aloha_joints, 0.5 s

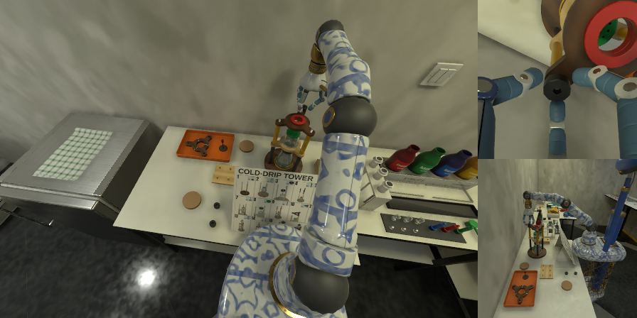R joints 7 47 14 42 -10 92 -86, 651 -16 322, 0 0 -100, 3 100 0, 35, tips 0 -25 146, 22 13 146, -22 13 146. Torso joints 580. Base. Head 8 53. Camera 13 161 776, 59 8 -80, 14 -99 0
[0.122, 0.818, 0.246, 0.726, -0.175, 1.612, -1.500, 0.25, 0.000, -0.025, 0.146, 0.022, 0.013, 0.146, -0.022, 0.013, 0.146, 0.580, 0.000, 0.000, 0.000, 0.140, 0.927]

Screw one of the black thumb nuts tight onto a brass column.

[0.180, 0.840, 0.419, 0.716, -0.307, 1.632, -2.546, 0.19, 0.000, -0.021, 0.146, 0.019, 0.011, 0.146, -0.018, 0.011, 0.146, 0.580, 0.000, 0.000, 0.000, 0.139, 0.927]
